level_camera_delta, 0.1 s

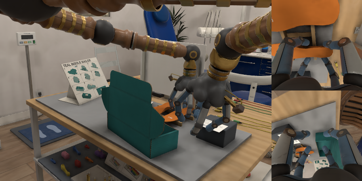R 206 327 744, -16 94 30, -94 -24 24, 70, tips 0 -45 179, 45 0 179, 0 44 179, -44 0 179. L 260 442 1139, 0 100 0, 3 0 100, 72, tips 0 42 177, 48 1 177, -1 -49 177, -41 -1 176. Base. Camera 1308, 1 29 96, 100 -3 0

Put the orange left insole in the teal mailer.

R500500500500500500501t500500500i500500500m500500500r500500500 L500469500500500500484t500492497i491498497m502509497r511506496
